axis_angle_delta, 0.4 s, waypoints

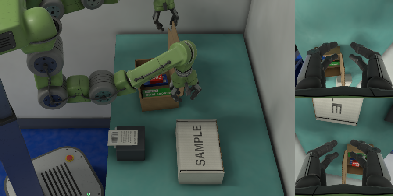R 547 -333 186, 17 8 -98, -92 36 -13, 32, tips 18 -23 146, 18 24 147, -18 23 146, -18 -23 146. L 712 76 184, 7 -18 -98, 92 -36 13, 31, tips 18 24 147, 18 -24 146, -18 -24 146, -18 23 146. Base. Camera -121 -1212 1355, 33 59 -74, 87 -49 0

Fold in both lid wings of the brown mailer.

right position: 1.0 2.2 0.0; rotation: 0.30 -0.95 -0.10 0.7; gripper: 2.1; thumb: 0.0 0.5 0.0; index: 0.0 -0.5 0.0; middle: 0.0 -0.5 0.0; ring: 0.0 0.5 0.0
left position: -1.1 -2.7 0.0; rotation: -0.33 -0.56 -0.76 0.7; gripper: 2.1; thumb: 0.0 -0.5 0.0; index: 0.0 0.5 0.0; middle: 0.0 0.4 0.0; ring: 0.0 -0.4 0.0
base: 0.0 0.0 0.0
